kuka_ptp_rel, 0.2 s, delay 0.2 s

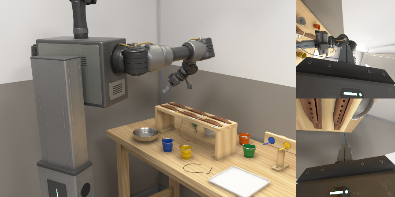R joints 94 30 -110 74 -43 43 53, 605 -131 264, -14 68 -72, -99 -13 7, 0. L joints 84 18 -82 75 -17 23 -11, 660 -100 457, 14 -98 -16, 3 -15 99, 0. Torso joints 842. Base. Camera -1047 -924 726, 85 46 -27, 48 -88 -2

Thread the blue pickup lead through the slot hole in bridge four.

R: PTP_REL {A1 -1.09, A2 -2.04, A3 -2.16, A4 -4.13, A5 -0.12, A6 3.69, A7 -0.58}
R: GRIP(1.7)
L: PTP_REL {A1 -1.25, A2 -1.30, A3 -0.24, A4 -2.91, A5 1.23, A6 1.16, A7 -1.50}
L: GRIP(0.0)
